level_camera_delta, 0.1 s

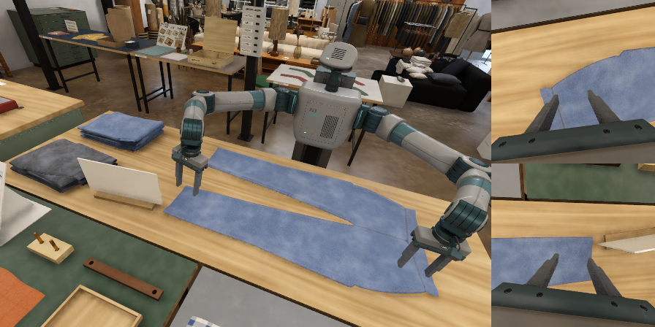R -178 659 682, -13 99 -4, -87 -9 48, 72. L 615 706 413, 0 100 0, -94 0 35, 72. Base. Camera 1617, 5 61 79, 100 -8 0

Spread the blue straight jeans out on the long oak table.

R498535483502493494500 L503517488500500500500 B500500500
